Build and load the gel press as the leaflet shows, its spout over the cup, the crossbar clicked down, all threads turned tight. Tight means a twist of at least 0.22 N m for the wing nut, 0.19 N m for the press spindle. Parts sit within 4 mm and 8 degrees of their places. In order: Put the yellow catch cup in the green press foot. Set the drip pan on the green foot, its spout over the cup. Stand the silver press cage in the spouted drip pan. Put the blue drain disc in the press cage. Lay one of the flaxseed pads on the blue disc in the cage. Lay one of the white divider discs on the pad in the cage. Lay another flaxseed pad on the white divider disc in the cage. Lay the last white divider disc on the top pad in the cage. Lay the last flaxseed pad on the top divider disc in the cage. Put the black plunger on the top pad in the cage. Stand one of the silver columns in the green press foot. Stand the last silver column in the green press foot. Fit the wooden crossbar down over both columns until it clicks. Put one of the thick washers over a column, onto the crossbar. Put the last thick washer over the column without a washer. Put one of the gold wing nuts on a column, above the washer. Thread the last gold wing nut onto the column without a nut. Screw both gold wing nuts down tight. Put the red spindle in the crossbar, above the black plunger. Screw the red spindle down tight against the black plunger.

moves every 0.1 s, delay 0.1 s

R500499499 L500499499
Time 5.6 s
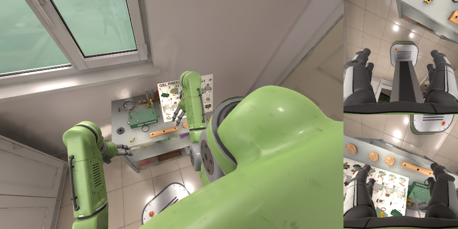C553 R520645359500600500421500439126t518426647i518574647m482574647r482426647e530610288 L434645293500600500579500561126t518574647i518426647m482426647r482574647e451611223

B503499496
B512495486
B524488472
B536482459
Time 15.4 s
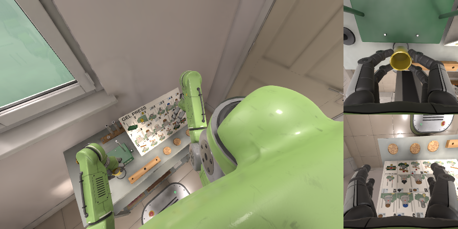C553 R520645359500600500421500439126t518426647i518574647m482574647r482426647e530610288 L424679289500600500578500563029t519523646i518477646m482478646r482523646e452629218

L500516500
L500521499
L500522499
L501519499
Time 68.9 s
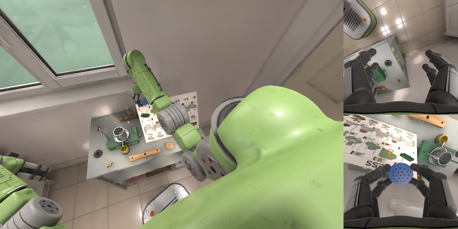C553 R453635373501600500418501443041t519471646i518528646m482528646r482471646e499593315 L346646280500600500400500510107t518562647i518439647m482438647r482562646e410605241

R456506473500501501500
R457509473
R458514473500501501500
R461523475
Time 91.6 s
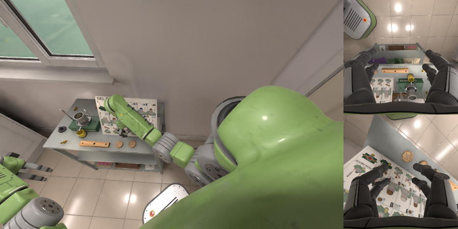C553 R436668345500600500416500445053t519465646i518535647m482534646r482465646e499621300 L347647280501600500400501510107t518562647i518439647m482438647r482562646e412607241

B492467537
B491460546
B489455554
B488449560
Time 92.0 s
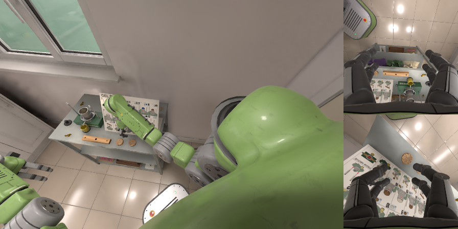C553 R436668345500600500416500445053t519465646i518535647m482534646r482465646e497621300 L347647280500600500400500510107t518562647i518439647m482438647r482562646e410607241

B487443566
B487438571
B487435576
B486431581
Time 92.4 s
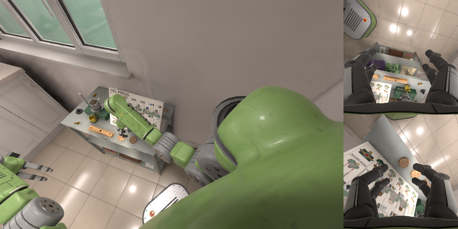C553 R436668345500600500416500445053t519465646i518535647m482534646r482465646e499621302 L347647280500600500400500510107t518562647i518439647m482438647r482562646e413607240

B486429583
B485426585
B485425586
B485425587
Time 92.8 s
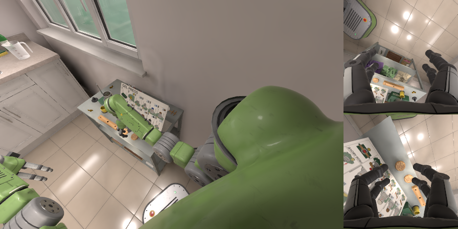C553 R436668345500600500416500445053t519465646i518535647m482534646r482465646e497621300 L346647280500600500400500510107t518562647i518439647m482438647r482562646e409607241

B486426586
B486427585
B486430582
B486433579
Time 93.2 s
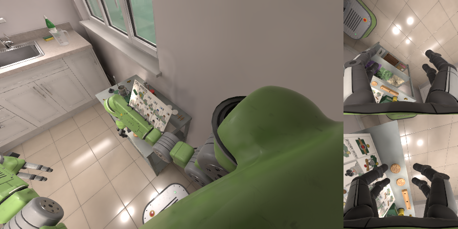C553 R435668345500600500416500445053t519465646i518535647m482534646r482465646e497621301 L346647280500600500400500510107t518562647i518439647m482438647r482562646e411607240

B486436575
B487441569
B488446563
B489452556
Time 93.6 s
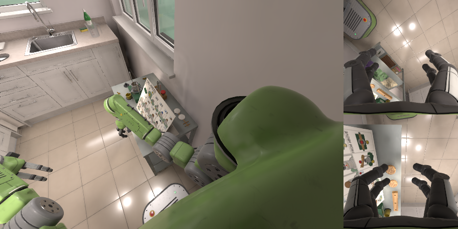C553 R435668345500600500416500445053t519465646i518535647m482534646r482465646e497621301 L346647280500600500400500510107t518562647i518439647m482438647r482562646e410607240

B490457550
B491464542
B493471534
B495478526
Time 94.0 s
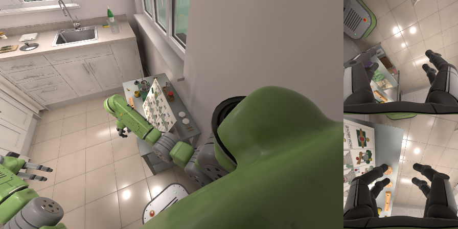C553 R435668345500600500416500445053t519465646i518535647m482534646r482465646e496621300 L346647280500600500400500510107t518562647i518439647m482438647r482562646e409607240

B496486517
B498494508
hold
hold
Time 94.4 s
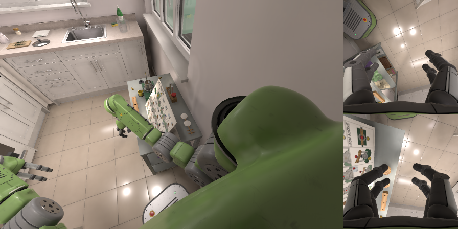C553 R435668345500600500416500445053t519465646i518535647m482534646r482465646e496621299 L346646280500600500400500510107t518562647i518439647m482438647r482562646e408607240

hold
hold
hold
R511493505t500498500i500502500m500502500r500498500
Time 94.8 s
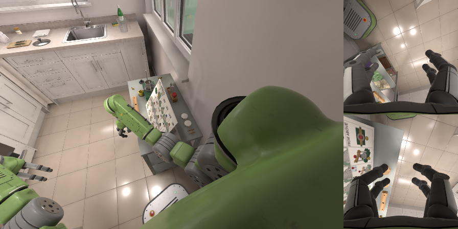C553 R436668345500600500416500445053t519465646i518535647m482534646r482465646e497621300 L346647280500600500400500510107t518562647i518439647m482438647r482562646e410607241

R520486511500499500500t500497500i500503500m500504500r500496500
R531478518500498500500r500497500
R538473523500497500500
R543470526500497500500
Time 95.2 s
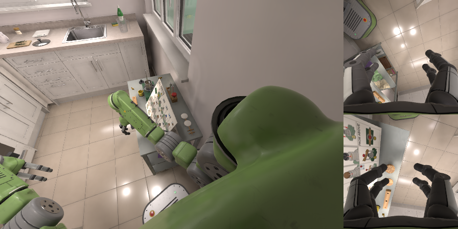C553 R446660352499600500418500443058t519463646i518537646m482538646r482463646e502618301 L346647280500600500400500510107t518562647i518439647m482438647r482562646e409607241

R544469526500496499500
R544469526500496499500
R544469526500497499500
R544469526500497500500
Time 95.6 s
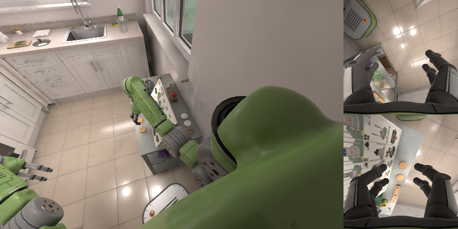C553 R461649361499600500420500439059t519463646i518537646m482538646r482463646e509610304 L346647280500600500400500510107t518562647i518439647m482438647r482562646e409607241

R544470526500497499500
R546476527500497499500
R548483529500497499500
R550492530500496500500
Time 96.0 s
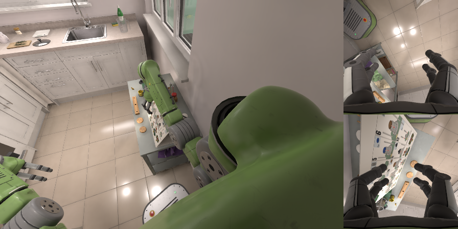C553 R482638374499600500423499436059t519463646i518537646m482538646r482463646e515601309 L346647280500600500400500510107t518562647i518439647m482438647r482562646e409607241

R550497530500496500500
R550500530500496499500
R550500530501496499500
R550503529501497499500
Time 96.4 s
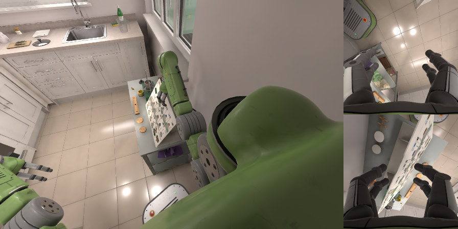C553 R502637386499600499427499431059t519463646i518537646m482538646r482463646e521599316 L346647280500600500400500510107t518562647i518439647m482438647r482562646e409607240

R549509528501497500500
R544520526501497500500
R538533523500497500500
R530543518501498499500
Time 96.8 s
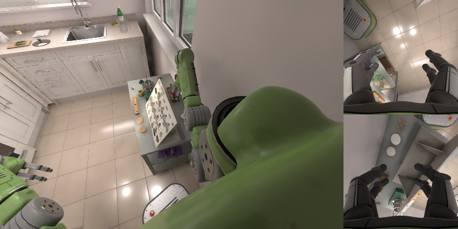C553 R518643397499600499430499428059t519463646i518537646m482538646r482463646e528601324 L346647280500600500400500510107t518562647i518439647m482438647r482562646e409607240

R523550514501498499500
R515554508
R508556504
R503558500
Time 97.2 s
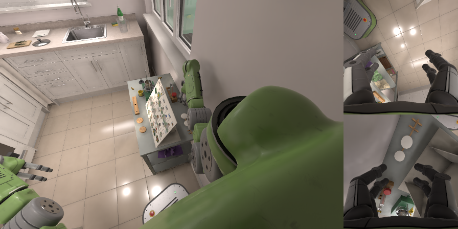C553 R527664402500600499432499427059t519463646i518537646m482538646r482463646e531611326 L346647280500600500400500510107t518562647i518439647m482438647r482562646e409607240

R500558499
R499559499
R498557499
R498548498
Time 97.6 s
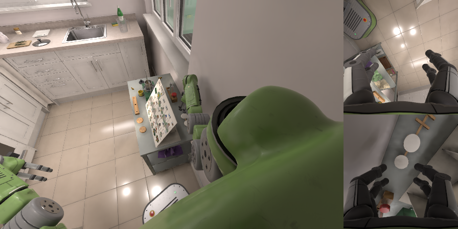C553 R528690403500600499432499427059t519463646i518537646m482538646r482463646e531619326 L346647280500600500400500510107t518562647i518439647m482438647r482562646e409607240

R498536498
R498520498
R499507499
hold
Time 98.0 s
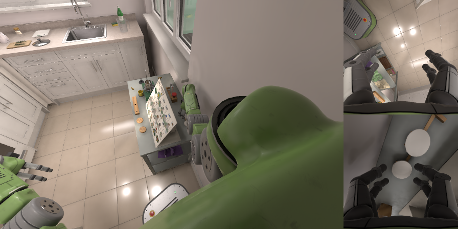C553 R528701402500600499432500427059t519463646i518537646m482538646r482463646e531621327 L346647280500600500400500510107t518562647i518439647m482438647r482562646e409607240

hold
hold
hold
R499500498
R498500497
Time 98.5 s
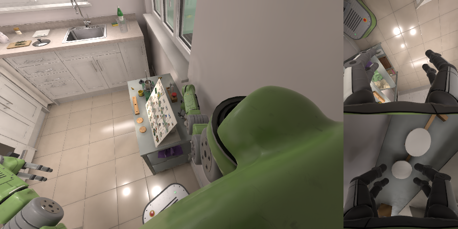C553 R528701403500600500432500427059t519463646i518537646m482538646r482463646e530621327 L346647280500600500400500510107t518562647i518439647m482438647r482562646e409607240

hold
hold
hold
R499505500
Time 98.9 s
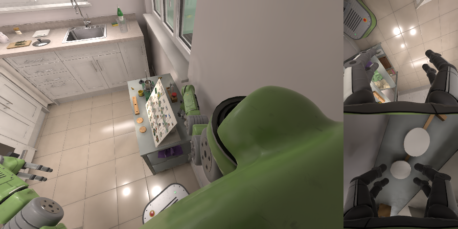C553 R527701402500600500432500427059t519463646i518537646m482538646r482463646e530621327 L346647280500600500400500510107t518562647i518439647m482438647r482562646e409607240

R498512501
R498515501
R499513500
R500507499
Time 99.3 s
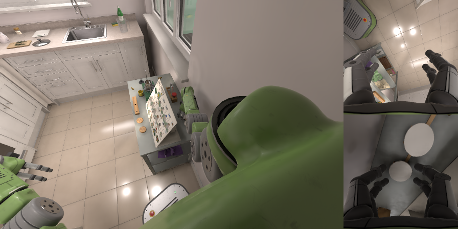C553 R526707402500600499432500427059t519463646i518537646m482538646r482463646e530621329 L346647280500600500400500510107t518562647i518439647m482438647r482562646e409607240

R501502498
hold
hold
R500500499t500503500i500497500m500497500r500503500
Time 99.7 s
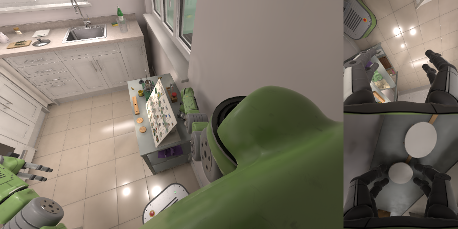C553 R527707403500600500432500427059t519463646i518537646m482538646r482463646e530621329 L346647280500600500400500510107t518562647i518439647m482438647r482562646e409607240

Rt500508500i500492500m500492500r500508500
R500501499t500512500i500488500m500488500r500512500
Rt500511500i500489500m500488500r500511500
Rt500503500i500496500m500496500r500504500
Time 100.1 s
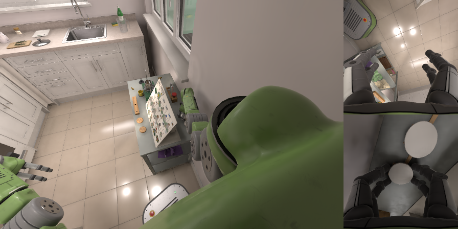C553 R527707403500600500432500427042t519472647i518530647m482530647r482471647e530621329 L346647280500600500400500510107t518562647i518439647m482438647r482562646e409607240

Rt500504498i500491497m500492498r500507498
Rt499508497i500486496m500487496r500512496
Ri500487497
Ri500489497m500489497
R500495499t500508498
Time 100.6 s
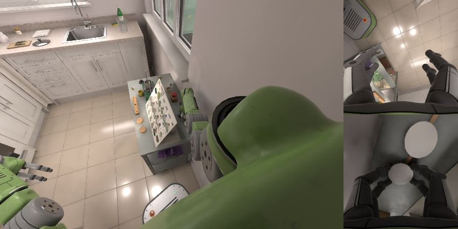C553 R527708403500600500432500427040t518472646i518528646m482528646r482472646e530621329 L346647280500600500400500510107t518562647i518439647m482438647r482562646e409607240

R500490499
R500481499
R501472498
R501458499
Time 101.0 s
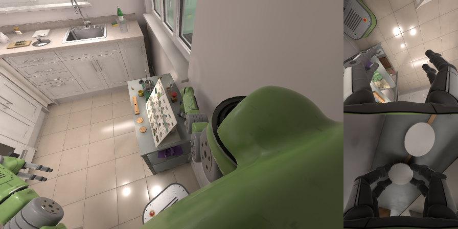C553 R527701403500600500432500427040t519472646i518528646m482528646r482472646e530621327 L346647280500600500400500510107t518562647i518439647m482438647r482562646e409607240

R500449498
R499443499
R498442498
R497442498
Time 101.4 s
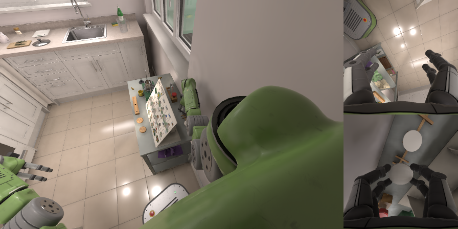C553 R526679402500600501432500427040t519472646i518528646m482528646r482472646e530618325 L346647280500600500400500510107t518562647i518439647m482438647r482562646e409607240

R496443498
R493444497
R490444496
R482448492
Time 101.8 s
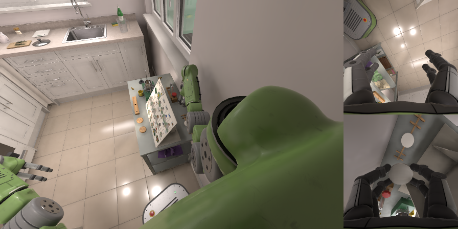C553 R524659402500600501432500427040t519472646i518528646m482528646r482472646e529609325 L346647280500600500400500510107t518562647i518439647m482438647r482562646e409607240

R473452489
R464460485
R458467482
R454480477
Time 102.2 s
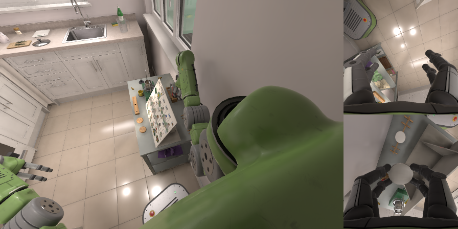C553 R512641397500600501432500427040t519472646i518528646m482528646r482472646e523601323 L346647280500600500400500510107t518562647i518439647m482438647r482562646e409607240

R452489474
R452496471
R453498469
R455501467
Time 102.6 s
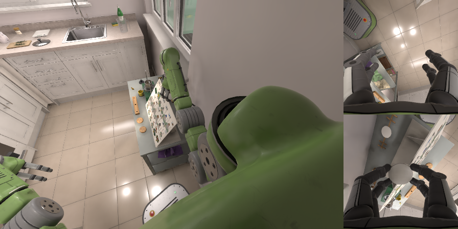C553 R490637385500600500432501427040t519472646i518528646m482528646r482472646e516600317 L346647280500600500400500510107t518562647i518439647m482438647r482562646e409607240

R456504466
R460512465
R463521466
R469532469
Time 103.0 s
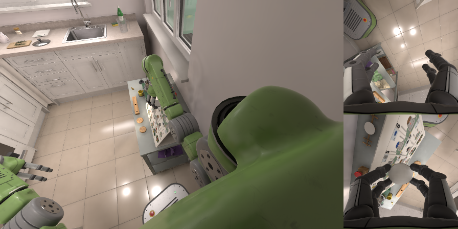C553 R475640373501600500432501427040t519472646i518528646m482528646r482472646e511606309 L346647280500600500400500510107t518562647i518439647m482438647r482562646e409607241

R474539472
R478544474
R480545475
R481545475
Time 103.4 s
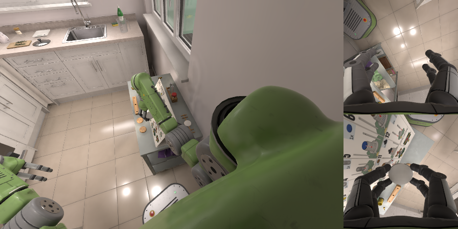C553 R463659361501600500432500427040t519472646i518528646m482528646r482472646e509620303 L346647280500600500400500510107t518562647i518439647m482438647r482562646e409607241

R481545474
R482545473
R483544474
R486537478
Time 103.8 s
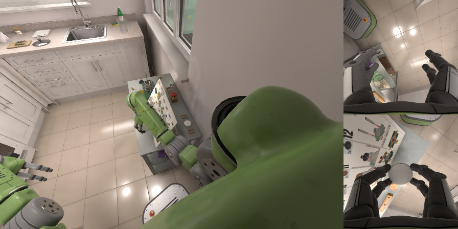C553 R455678350501600500432500427040t519472646i518528646m482528646r482472646e509630297 L346647280500600500400500510107t518562647i518439647m482438647r482562646e409607241

R490528483
R495514491
Re503483496
R501499499
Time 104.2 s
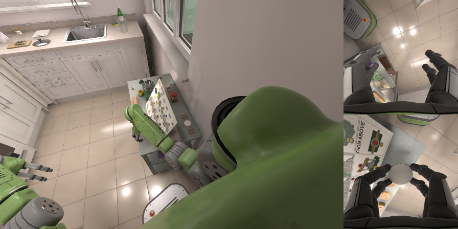C553 R452686346500600500432500427040t519472646i518528646m482528646r482472646e509633294 L346647280500600500400500510107t518562647i518439647m482438647r482562646e409607241

hold
Re502481498
hold
R502499501
Re502481499
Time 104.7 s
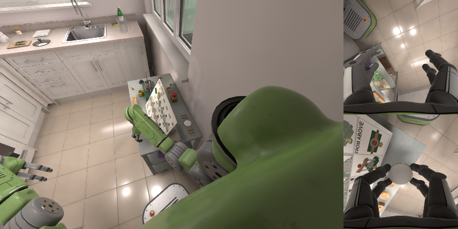C553 R452685346500600500432500427040t519472646i518528646m482528646r482472646e509633294 L346647280500600500400500510107t518562647i518439647m482438647r482562646e409607241

Re502481499
Re502481498
Re502481498
Re502481498
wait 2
B501501499
B502503497
B505507494
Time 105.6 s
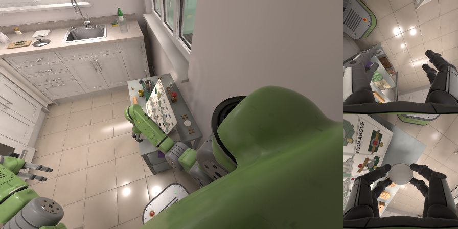C553 R452685346500600500432500427040t519472646i518528646m482528646r482472646e509633294 L346647280500600500400500510107t518562647i518439647m482438647r482562646e409607241

B507511490
B510515486
B512519482
B515523479
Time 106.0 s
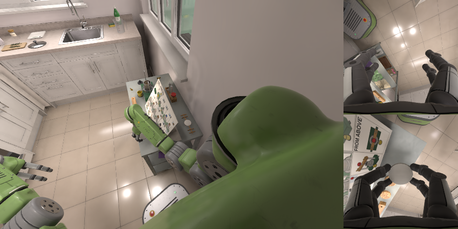C553 R452685346500600500432500427040t519472646i518528646m482528646r482472646e508633294 L346647280500600500400500510107t518562647i518439647m482438647r482562646e408607241

B518526476
B520529473
B523532469
B525535465
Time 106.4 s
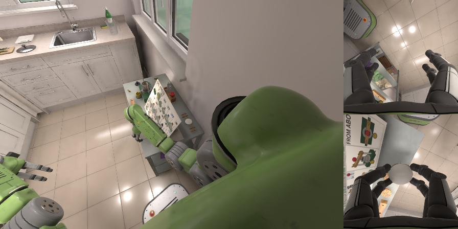C553 R452685346500600500432500427040t519472646i518528646m482528646r482472646e508633295 L346647280500600500400500510107t518562647i518439647m482438647r482562646e408607241

B527538463
B529542460
B532545457
B534547455
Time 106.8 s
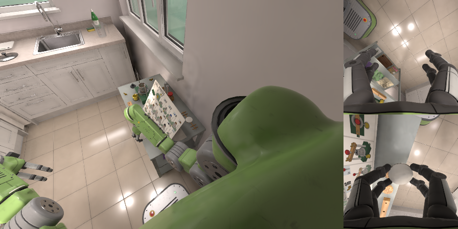C553 R452685346500600500432500427040t519472646i518528646m482528646r482472646e508633295 L346647280500600500400500510107t518562647i518439647m482438647r482562646e408607241

B536549453
B537551450
B539553447
B540556446
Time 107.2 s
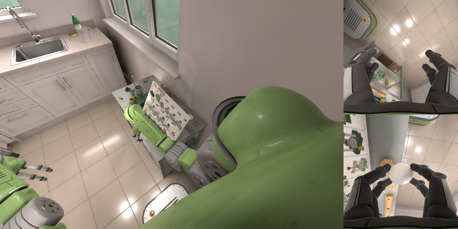C553 R452685346500600500432500427040t519472646i518528646m482528646r482472646e509633295 L346647280500600500400500510107t518562647i518439647m482438647r482562646e409607241

B542558444
B543559443
B545560441
B546562440
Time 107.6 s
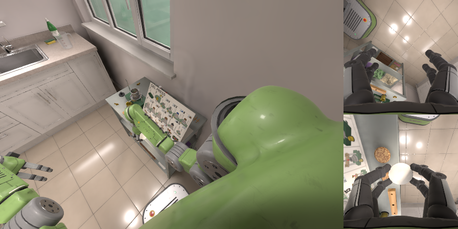C553 R452685346500600500432500427040t519472646i518528646m482528646r482472646e509633295 L346647280500600500400500510107t518562647i518439647m482438647r482562646e409607241

B546563439
B546563438
B547563437
B548564437
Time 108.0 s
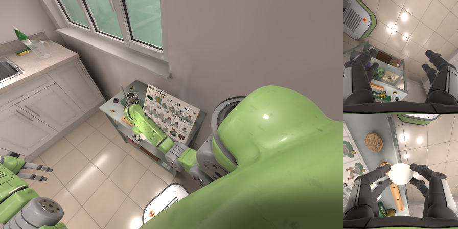C553 R452685346500600500432500427040t519472646i518528646m482528646r482472646e509633295 L346647280500600500400500510107t518562647i518439647m482438647r482562646e409607241

B548564437
B548565437
B547564438
B547564439
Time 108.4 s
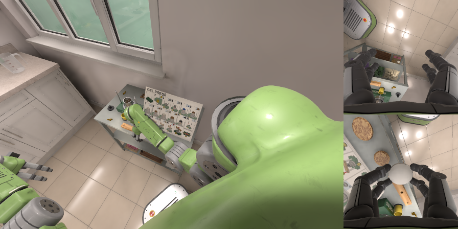C553 R452685346500600500432500427040t519472646i518528646m482528646r482472646e509633295 L346647280500600500400500510107t518562647i518439647m482438647r482562646e409607241

B546563439
B546562439
B545560440
B544559442
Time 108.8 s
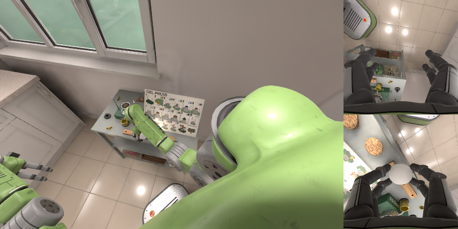C553 R453685346500600500432500427040t519472646i518528646m482528646r482472646e509633295 L346647280500600500400500510107t518562647i518439647m482438647r482562646e409607242

B542558443
B541556446
B540555447
B538553449
